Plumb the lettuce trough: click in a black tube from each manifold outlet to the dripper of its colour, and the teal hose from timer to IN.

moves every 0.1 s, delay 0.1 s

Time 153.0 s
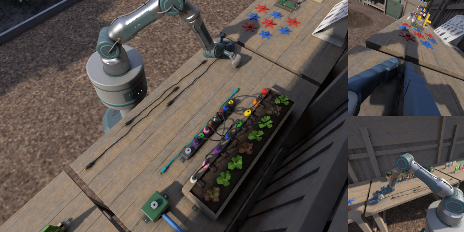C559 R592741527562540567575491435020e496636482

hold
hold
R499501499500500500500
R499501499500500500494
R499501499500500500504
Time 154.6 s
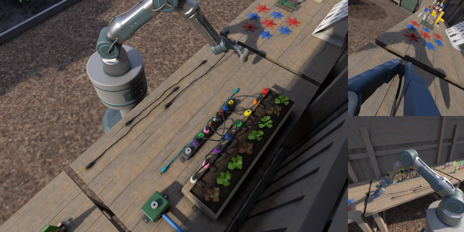C559 R590730519546555570587488452015e490629476

R497482477487486504500
R498482475487486504500
R499483473487486503500
R500483472487486502500
R500483471487487502500
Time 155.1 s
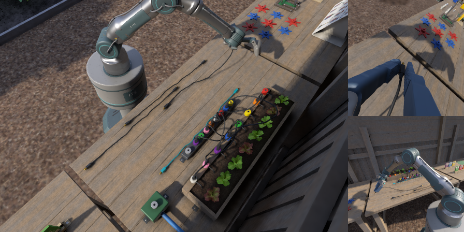C559 R590721506524573564597487479015e490629472

R501484469486487502500
R501485468486487501500
R502485467487487500500
R502486466487487499500
R503486466486486499500
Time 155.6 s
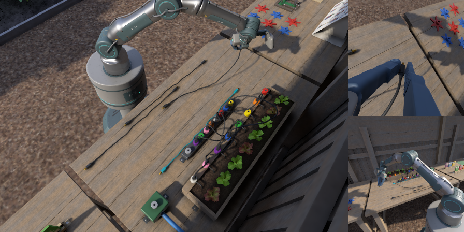C559 R591714489508587548599487506015e493633469

R504487466486486498500
R505488465487487497500
R505489464487487497500
R505490464486487497500
R506492465486487496500
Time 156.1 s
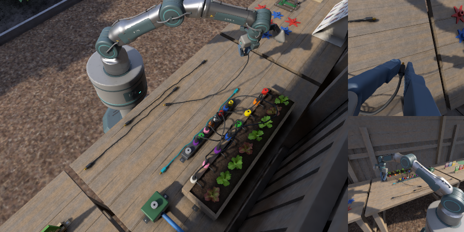C559 R594707470503596527593488534015e498641466

R507493465487487495500
R508494465488487494500
R509496465487488494500
R509497466487488493500
R510498467488487492500
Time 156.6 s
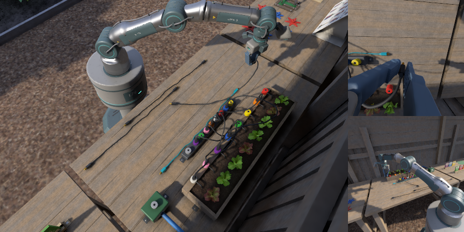C559 R599705451508600505581491558015e500645464

R511499468488487492500
R512502469488488491500
R513504471489488490500
R514506470490488490500
R517510470491489491500
